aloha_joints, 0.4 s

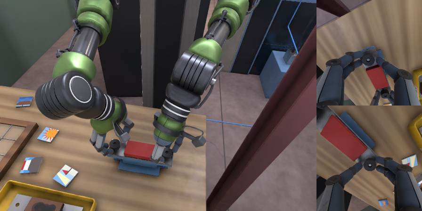R joints 5 10 75 31 -111 53, 477 -200 78, 0 0 -100, 60 -80 0, 31, tips 0 -25 145, 12 23 147, -12 23 147. L joints -32 11 74 8 -45 167, 513 -61 77, 0 0 -100, 75 -66 0, 30, tips 0 24 146, 12 -23 147, -12 -23 147. Torso joints 841. Base. Camera 788 -119 558, -68 7 -73, 7 100 4
[-0.555, 0.185, 1.291, 0.146, -0.785, 2.914, 0.24, 0.000, 0.024, 0.146, 0.012, -0.023, 0.147, -0.012, -0.023, 0.147, 0.079, 0.171, 1.312, 0.539, -1.937, 0.922, 0.24, 0.000, -0.025, 0.145, 0.012, 0.023, 0.147, -0.012, 0.023, 0.147, 0.841, 0.000, 0.000, 0.000]

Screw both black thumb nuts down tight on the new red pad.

[-0.549, 0.190, 1.285, 0.194, -0.797, 2.832, 0.07, 0.000, 0.017, 0.145, 0.012, -0.018, 0.147, -0.012, -0.017, 0.146, 0.085, 0.163, 1.322, 0.562, -1.914, 0.970, 0.06, 0.000, -0.019, 0.145, 0.012, 0.018, 0.147, -0.012, 0.018, 0.147, 0.841, 0.000, 0.000, 0.000]
